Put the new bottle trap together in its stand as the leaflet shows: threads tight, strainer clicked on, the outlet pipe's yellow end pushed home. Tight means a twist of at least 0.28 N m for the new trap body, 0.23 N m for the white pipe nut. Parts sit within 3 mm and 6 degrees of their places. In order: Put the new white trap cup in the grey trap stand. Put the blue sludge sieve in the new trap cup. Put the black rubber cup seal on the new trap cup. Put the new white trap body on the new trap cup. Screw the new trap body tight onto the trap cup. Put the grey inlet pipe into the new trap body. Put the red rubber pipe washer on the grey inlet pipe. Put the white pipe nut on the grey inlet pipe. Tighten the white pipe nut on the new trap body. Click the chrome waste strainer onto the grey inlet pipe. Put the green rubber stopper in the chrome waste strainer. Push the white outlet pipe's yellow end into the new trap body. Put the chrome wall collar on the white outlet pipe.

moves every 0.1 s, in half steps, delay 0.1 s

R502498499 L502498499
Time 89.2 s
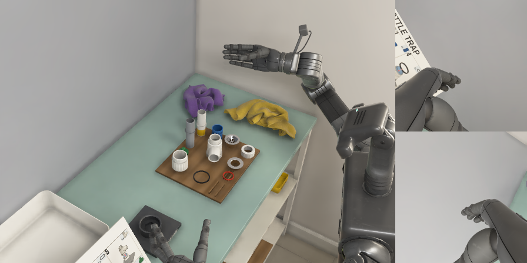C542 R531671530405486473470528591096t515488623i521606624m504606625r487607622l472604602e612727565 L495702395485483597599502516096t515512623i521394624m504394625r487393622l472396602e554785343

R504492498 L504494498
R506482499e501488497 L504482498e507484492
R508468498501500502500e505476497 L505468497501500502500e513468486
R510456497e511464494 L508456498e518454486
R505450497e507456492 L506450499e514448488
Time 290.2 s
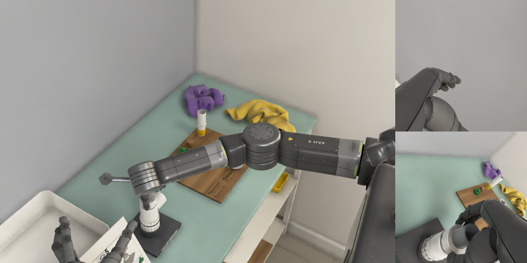C542 R469744451500600499499501600047t514515625i524577626m506576625r490542556l478542551e545689449 L461656362502483599600501498096t515512623i521394624m504394625r487393622l472396602e518733292

R502498501500424500500t500498500i500503500m500503500
R505498503500402500500t500496500i500504500m500503500
R503498502500398500500t500498500r500500502l500499501e555490594
R502498501499396502500m500502500r500500504l500499503
R501498498497396501500t501501500m500501500r500499503l501498506
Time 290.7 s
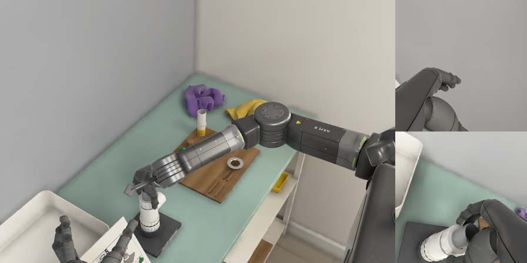C542 R469744451501600500429500570054t514512625i524581626m506580625r491542558l478541552e556687471 L461656362502483599600502498096t515512623i521394624m504394625r487393622l472396602e518733292

R503498499497394501500r500499506e551500562
R503496499497396501500l500500503
R502496501499404502500r499500504l500500503e528496531
R502498501499412502500l500500502
R502496501499418502500r500500502
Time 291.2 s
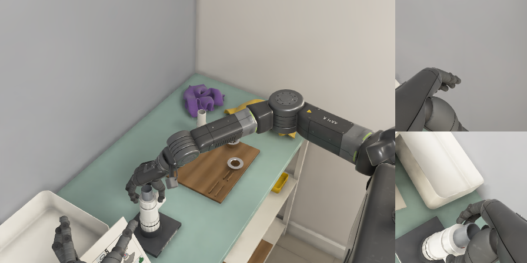C542 R469744451501600501400501492054t515512625i524581626m506581625r490541565l479539558e566687481 L461656362502483599600501498096t515512623i521394624m504394625r487393622l472396602e518733292

R500496500497420501500l500500501
R500496500497420501500
R503498499499416502500
R504498500499412502500
R503498499499426502500
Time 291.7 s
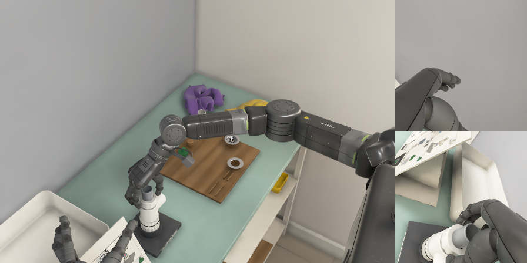C542 R469744451501600501429501429054t515512625i524581626m506581625r490540566l478539559e561693475 L461656362502483599600501498096t515512623i521394624m504394625r487393622l472396602e518733292

R504498498499456502500
hold
hold
hold
hold
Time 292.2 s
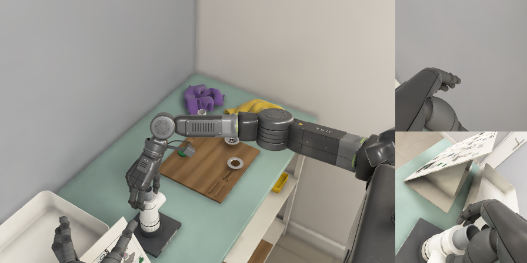C542 R469744450500600500444500417054t515512625i524581626m506581625r490540566l478539559e557694470 L461656362502483599600501498096t515512623i521394624m504394625r487393622l472396602e518733292

hold
R500496500t500505500i500495500m500495500
R499496502
R502496501500502500500i500495500m500495500
R502498501500504500500t500499500i500494500m500498500
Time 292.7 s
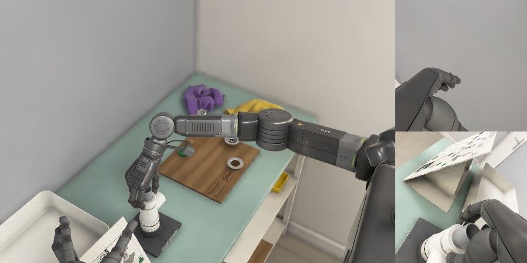C542 R469744450500600500444500417046t515515625i524576626m506576626r490540566l478539559e557693470 L461656362502483599600501498096t515512623i521394624m504394625r487393622l472396602e518733292

R503498502500508500500i500494500m500500499
R503498502500516500500t500503499i500499499m500498499e513494517
R503498502500544500500t501511498i499499499m500496499r500500498l501500499
R503498502502572501500t501517498i499496499m500494499r500500497l501500497
R503498502500584500500i499493499m500493499
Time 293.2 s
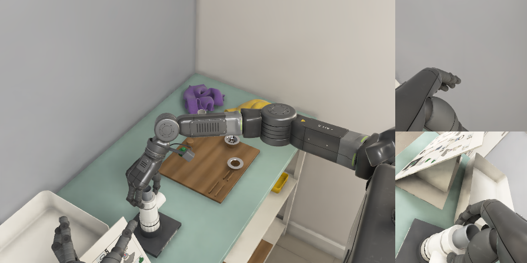C542 R469744451500600501418501443043t515517624i524575625m506576625r490540564l479539557e562692477 L461656362502483599600501498096t515512623i521394624m504394625r487393622l472396602e518733292

R504498500500582500500i499492499m500492498r500500497l501500497
R503498499500580500500t502514498r500500497e514480516
R503498499500582500500l500500498e502496504
R502498501499584502500r500500497l500500498
R502498501500592500500
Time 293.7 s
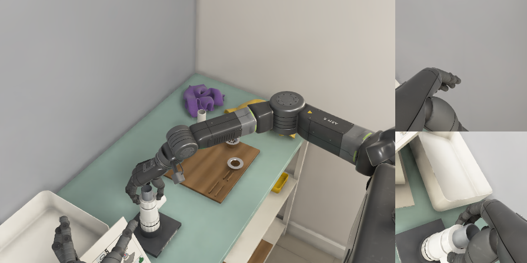C542 R469744451501600500400501502043t515517625i524574625m506575625r491540560l479539554e566689481 L461656362502483599600501498096t515512623i521394624m504394625r487393622l472396602e518733292

R501498503500598500500r500501497l500501498
R502498501500602500500
R502498501500604500500
R502498501500604500500r499501499l500501499e443498424
R503498502501604498500
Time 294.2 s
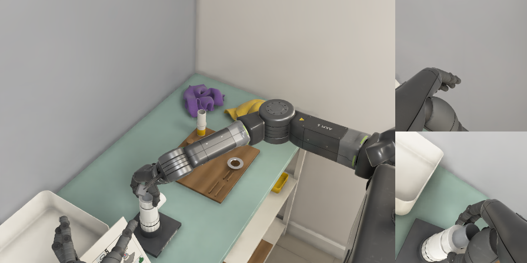C542 R469744451500600499437501578043t515517625i524574625m506575625r490541557l479541552e555689469 L461656362502483599600501498096t515512623i521394624m504394625r487393622l472396602e518733292

R504498500501604498500
R504498500501600498500r500501499l500501499
R507498500500576500500
R507498500500538500500
hold
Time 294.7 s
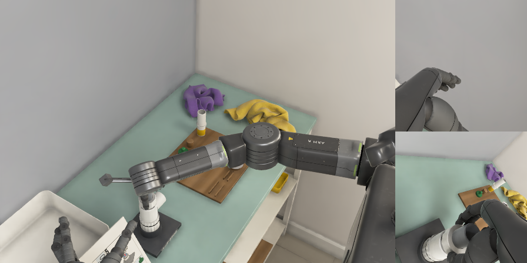C542 R469744451500600499502501600043t515517625i524574625m506575625r490542556l478542551e545690448 L461656361502483599600501498096t515512623i521394624m504394625r487393622l472396602e518733292

hold
hold
Rt502511498i499494499m500494499
Rt501504500i500498500m500498500
R503498499500496500500t500499500i500501500m500501500
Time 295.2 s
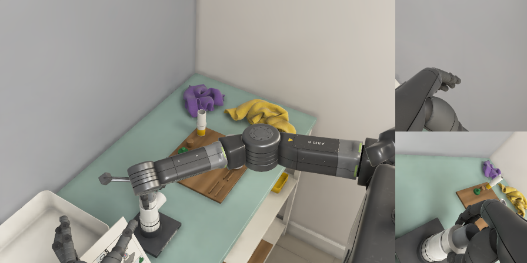C542 R469744451500600500502500600044t515516624i524575625m506575625r490542556l478542551e545690448 L461656362502483599600501498096t515512623i521394624m504394625r487393622l472396602e518733292

R503498502500488500500t500499500i500501500m500501500
R503498502500456500500t500499500i500502500m500502500e518496551
R502498501500424500500t500498500i500502500m500502500
R503498502500404500500t500496500i500504500m500504500
R503500502498398499500t500497500m500503500e552492592
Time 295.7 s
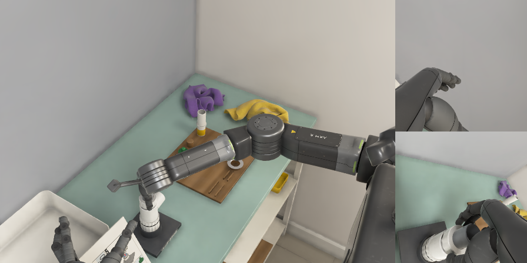C542 R469744451501600500458500591050t515513625i524578625m506579625r490542556l478542551e551689462 L461656362502483599600502498096t515512623i521394624m504394625r487393622l472396602e518733292

R502498501498396499500t500499500i500503500r500498502l500499501
R501496498497396501500r500498506l501498505
R501496498497396501500t500501500l500499503e551504559
R503498499497396501500l501499505
R502496501499404502500r500500502l500499504e530496532
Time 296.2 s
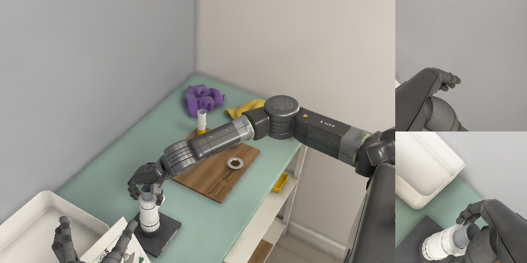C542 R469744450502600501403502523053t515512625i524581625m506580625r490540562l478540555e564689479 L461656362502483599600502498096t515512623i521394624m504394625r487393622l472396602e519733292

R502498501498414503500r500500502
R501496503498420503500r500500502
R502496501497420501500r500500502l501500501
R500498500497420501500r500500502l501500501
R501498498499416502500
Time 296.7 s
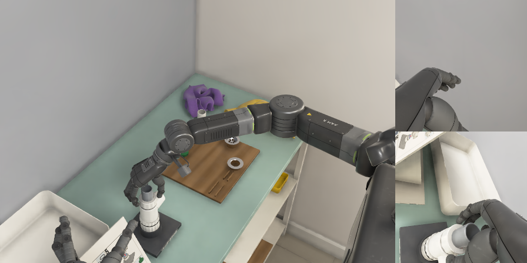C542 R469744450501600500412501452053t515512625i524581625m506580625r490540565l479539559e565692479 L461656362502483599600501498096t515512623i521394624m504394625r487393622l472396602e518733292

R502498501500412500500r500500501
R503498499500424500500
R504498498499458502500
hold
R505496503502498501500
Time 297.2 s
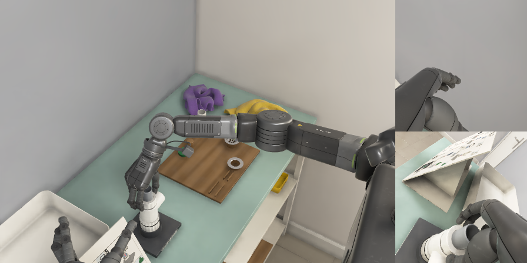C542 R469744450500600500444500417053t515512625i524581625m506580625r490540566l479539559e557694469 L461656362502483599600501498096t515512623i521394624m504394625r487393622l472396602e518733292

hold
hold
R501498498500502500500t500502500i499498500m500498500
Rt500505500i499495500m500495500
R503498499499502502500i500495500
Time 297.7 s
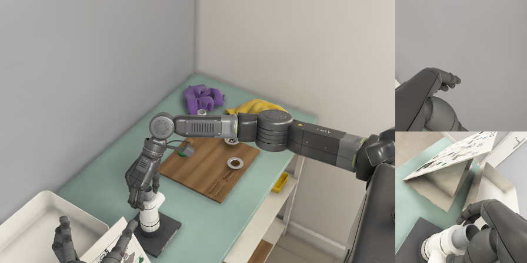C542 R469744450500600501444501417050t515514625i524579626m506578625r490540566l479539559e556694469 L461656362502483599600501498096t515512623i521394624m504394625r487393622l472396602e518733292

R503498502499504502500t500505500i500495500m500495500
R503498502500508500500t500499500i500495500m500501500
R504498500500516500500t500502500i500499500m500499500e513496517
R503500502500544500500t501509499i500498499m500497499r500500499l500500499
R502500504500570500500t501515498i499496499m500494499r500500497l500500497
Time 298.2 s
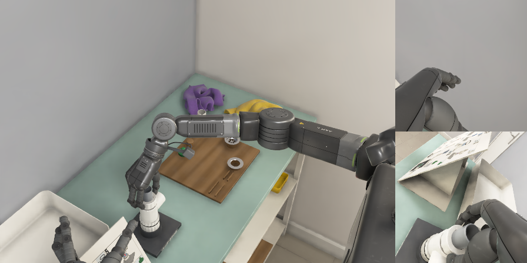C542 R469744450500600501433501426045t515515625i524575625m506576625r490540566l479539559e560694474 L461656362502483599600501498096t515512623i521394624m504394625r487393622l472396602e518733292

R503500502500584500500t502516497i499493499m500493498
R504498500500582500500i499492499m500492498r500500497l501500497e524466533
R503498499499580502500i499491499r500500497e514472520
R502498501499580502500l501501498
R502498501500584500500t502515498i499492499r500500497l500500498
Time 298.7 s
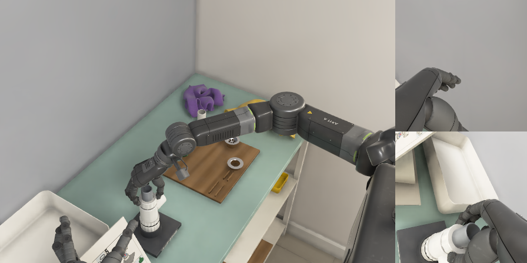C542 R469745450500600501401500487043t514517624i524575625m507575625r490540561l479540555e566688482 L461656362502483599600501498096t515512623i521394624m504394625r487393622l472396602e518733292

R502498501500590500500
R502498501500596500500r500501497l500500498
R502498501500602500500
R502498501500604500500e446498435
R503498499500604500500r499501499l500501499
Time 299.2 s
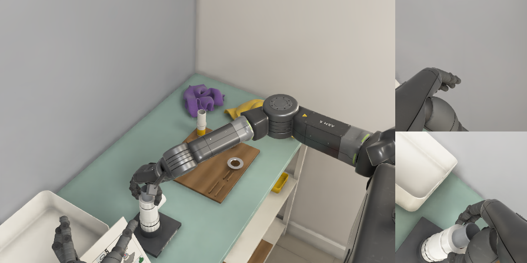C542 R469745451500600500424500565043t514517624i524574625m507575625r490541557l479540552e558687473 L461656362502483599600501498096t515512623i521394624m504394625r487393622l472396602e518733292

R503498502501602498500
R504500500499602497500
R506500501499602497500t503516498r500501499l500501499
R508500498501580498500
R508498498501544498500
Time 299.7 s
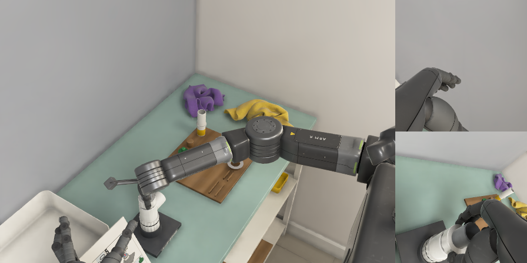C542 R469745451500600500496500600043t515517625i524575625m507575625r490542556l478542551e546689450 L461656362502483599600501498096t515512623i521394624m504394625r487393622l472396602e519733292

hold
hold
hold
Rt502512498i499494499m499494499r500501500
R503498499500498500500t501505500i500498500m500498500
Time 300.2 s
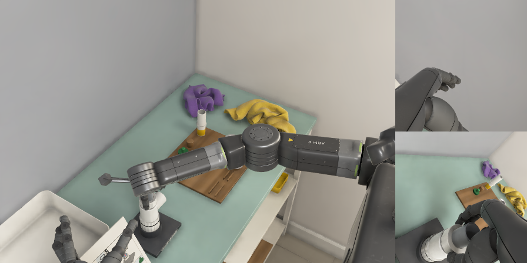C542 R469745451500600500502500600043t515517625i524575625m506575625r490543556l478542551e545689447 L461656362502483599600502498096t515512623i521394624m504394625r487393622l472396602e519733292

R503498499500496500500t500499500i500501500m500501500r500499500
R502498501499488502500t500499500i500501500r500499500e504496516
R502498501499458502500t500499500i500502500m500502500
R501498503500424500500t500498500i500502500m500502500e538488588
R502498504500402500500t500496500i500504500m500504500
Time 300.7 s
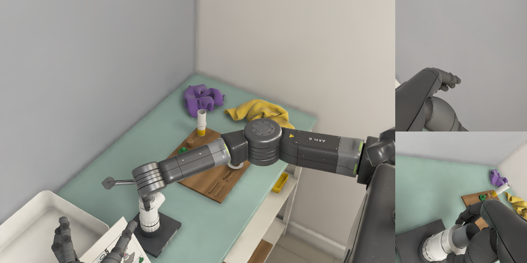C542 R469745451500600501466500594049t515514625i524578626m506578625r490542556l478542551e549688457 L461656362502483599600501498096t515512623i521394624m504394625r487393622l472396602e518733292

R503498502498398499500
R503498499498396499500t500499500i500503500r500499502l500499502e555494583
R502498497497396501500r500499504l500499503
R503498499499396502500t500501500l501497504
R502496501499396502500r500499506l501499505e544504548
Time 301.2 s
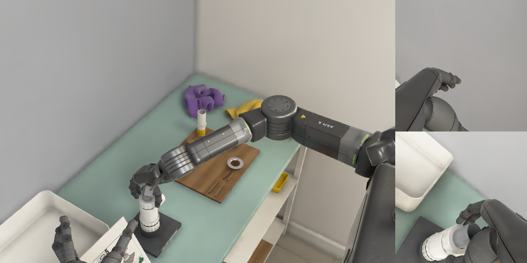C542 R469745450501600501405501531054t515512625i524581626m506581625r490541560l478539555e562687477 L461656362502483599600501498096t515512623i521394624m504394625r487393622l472396602e518733292

R502496501499402502500i499500500e530496532
R500496500497414501500r500500504l500500503
R500496500497430501500r500500502
R500496500498460503500r500500502l500500502
hold
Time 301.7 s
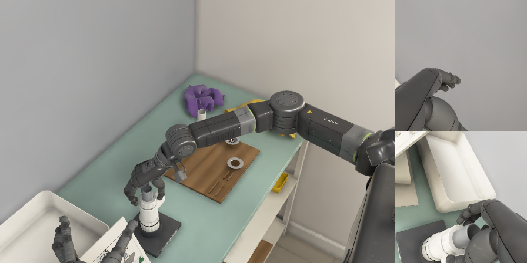C542 R469745450500600500403500475054t515512625i523581626m506581625r490540565l478539559e566689481 L461656362502483599600501498096t515512623i521394624m504394625r487393622l472396602e518733292

hold
hold
Rt500504500i500496500m500496500
R503498502501502498500t500505500i500495500m500495500
Ri500495500m500495500
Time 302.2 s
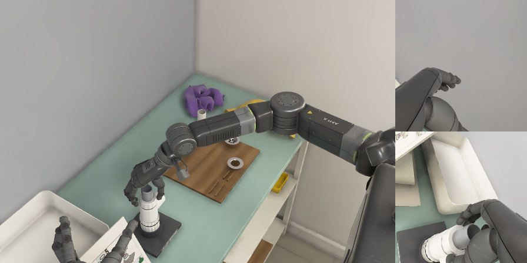C542 R469745450500600500403500475048t515515625i523578626m506578625r490540566l478539560e566689482 L461656362502483599600501498096t515512623i521394624m504394625r487393622l472396602e518733292

R502498501500504500500t500505500i500495500m500495500
Rt500499500i500498500m500501500
R502498501500506500500t501509498i500496499m500497499r500500499l501500499
R503498502500514500500t501520496i499492498m500492497r500500497l501500497e500490500
R503496499500524500500t502527494i499488498m500488497
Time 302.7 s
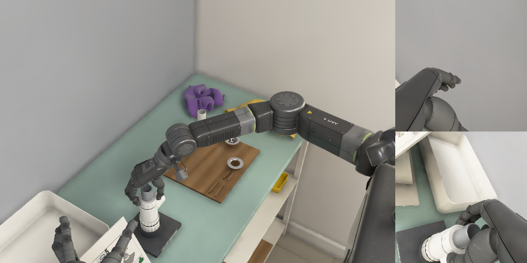C542 R469745451500600501402501480044t515517624i524576625m506576625r490540565l479539558e566688481 L461656362502483599600501498096t515512623i521394624m504394625r487393622l472396602e518733292

R503496499499530502500i499487498r500500497l500500497
R503496499499530502500t503526494i499486497m499486496r500500497
R503496502500530500500r500500497l500500498
R502496501500530500500r500500497l501501498
R502496501500530500500
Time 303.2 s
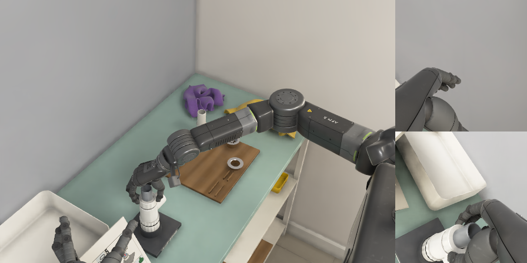C542 R469745451500600500400500506042t514517624i524574625m506575625r490540560l479540554e565686481 L461656362502483599600501498096t515512623i521394624m504394625r487393622l472396602e518733292

R502496501500530500500m500488497r500501497l500501498e489490491
R503496502502530501500
R503496499502530501500
R503496499500530500500r499501499l500501498
R502496501500530500500
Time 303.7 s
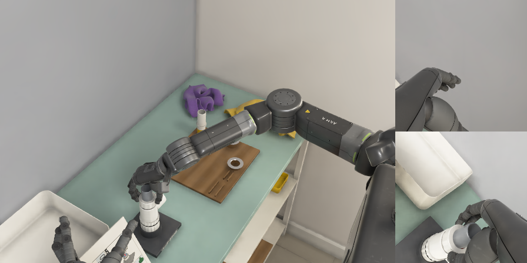C542 R469745450500600500406500534042t515517624i524574625m506575625r490541557l478541551e563685479 L461656362502483599600501498096t515512623i521394624m504394625r487393622l472396602e518733292

R503496502500530500500
R503496502500528500500t504526494r500501499
R502496501500518500500
hold
hold
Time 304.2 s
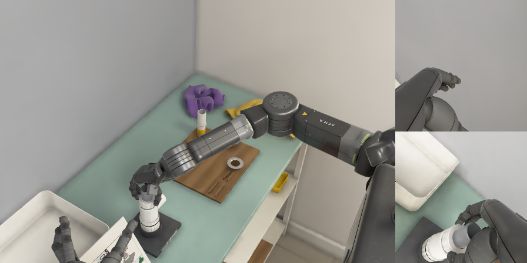C542 R469745451500600500413500549042t516517624i524574625m506575625r490542556l478542551e560685476 L461656362502483599600501498096t515512623i521394624m504394625r487393622l472396602e518733292

hold
R504496500500506500500
R504496500500512500500
R503496499500516500500
R502498501500516500500
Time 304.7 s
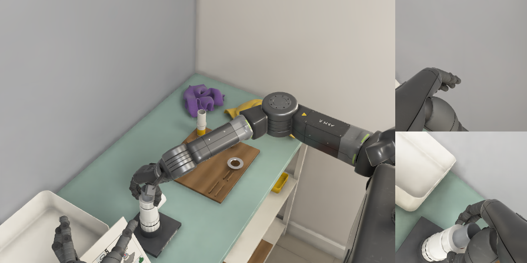C542 R469745451501600500416501554042t516517624i524574625m506574625r490542556l478542551e559685475 L461656362502483599600501498096t515512623i521394624m504394625r487393622l472396602e518733292

R502498501500516500500
R503496502500514500500
hold
hold
hold
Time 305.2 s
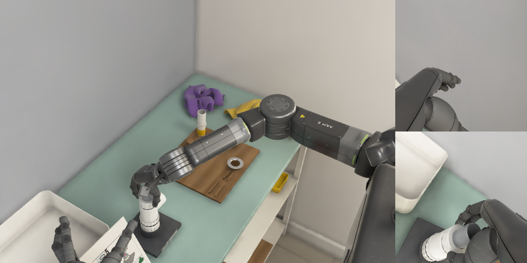C542 R469745451501600500421501562042t516517624i524574625m506574625r490542556l478542551e558685473 L461656362502483599600501498096t515512623i521394624m504394625r487393622l472396602e518733292

R504498500499508502500e494494494
R504498500499514502500
R502496501500516500500
R502496501500516500500
hold
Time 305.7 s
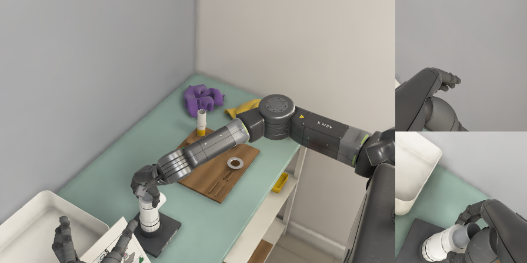C542 R469745451500600500428501569042t516517624i524574625m506574625r490542556l478542551e557685471 L461656362502483599600501498096t515512623i521394624m504394625r487393622l472396602e518733292

R504496500502504501500
hold
Rt502527493i497487497r500501500
hold
R502498501500504500500
